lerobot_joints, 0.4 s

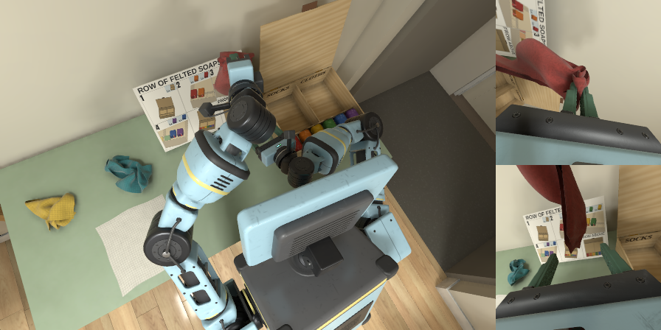R joints 133 32 -74 131 -137 102 -95, 522 -90 1118, 92 6 -39, 6 -100 -1, 80. L joints 159 8 -74 67 -111 73 -37, 619 -37 1369, 87 -32 -36, 38 -2 93, 8. Torso joints 337. Base. Camera 268 181 1868, 21 -23 -95, -49 -87 10
{"right_j1.pos": 133.2, "right_j2.pos": 31.7, "right_j3.pos": -74.2, "right_j4.pos": 130.6, "right_j5.pos": -136.7, "right_j6.pos": 101.6, "right_j7.pos": -94.9, "right_grip.pos": 73, "left_j1.pos": 158.5, "left_j2.pos": 7.8, "left_j3.pos": -73.6, "left_j4.pos": 67.4, "left_j5.pos": -111.5, "left_j6.pos": 72.7, "left_j7.pos": -37.4, "left_grip.pos": 7, "t1.pos": 337.4, "forward.pos": 0.0, "left.pos": 0.0, "turn_left.pos": 0.0}

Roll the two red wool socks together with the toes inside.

{"right_j1.pos": 142.4, "right_j2.pos": 20.6, "right_j3.pos": -81.0, "right_j4.pos": 119.6, "right_j5.pos": -127.0, "right_j6.pos": 111.4, "right_j7.pos": -83.5, "right_grip.pos": 73, "left_j1.pos": 158.4, "left_j2.pos": 6.3, "left_j3.pos": -75.1, "left_j4.pos": 67.5, "left_j5.pos": -113.5, "left_j6.pos": 73.6, "left_j7.pos": -33.0, "left_grip.pos": 6, "t1.pos": 338.2, "forward.pos": 0.1, "left.pos": -0.2, "turn_left.pos": 0.0}
